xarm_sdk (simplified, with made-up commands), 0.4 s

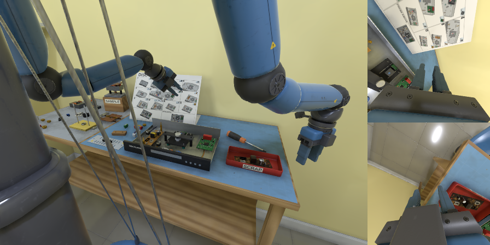R 405 -546 72, 0 0 -100, -62 78 0, 46. L 532 0 230, 68 -33 -65, 50 -45 74, 22. Base. Camera -198 -301 436, 85 31 -43, 35 -94 1
right.set_servo_cartesian([405.2, -546.4, 72.1, 179.9, -0.1, -141.4])
right.set_gripper_position(420)
left.set_servo_cartesian([532.3, 0.2, 229.9, 131.4, -8.1, 56.8])
left.set_gripper_position(202)
base.move(0.0, 0.0, 0.0)

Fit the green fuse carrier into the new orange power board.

right.set_servo_cartesian([405.0, -546.4, 72.3, 179.9, -0.1, -141.4])
left.set_servo_cartesian([560.5, 92.6, 189.6, 143.3, 9.9, 88.8])
base.move(0.0, -0.1, 0.0)
